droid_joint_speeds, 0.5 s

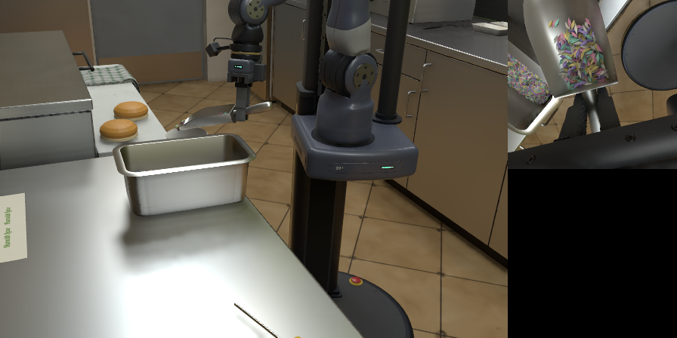R joints 65 7 114 11 51 -142, 225 -275 125, 19 -6 -98, -93 31 -20, 16. Torso joints 523. Camera 1352 -358 517, -90 9 -42, 9 100 2

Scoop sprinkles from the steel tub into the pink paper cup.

[0.14, 0.16, -0.25, 0.21, 0.36, -0.01, 1.00, 0.000]
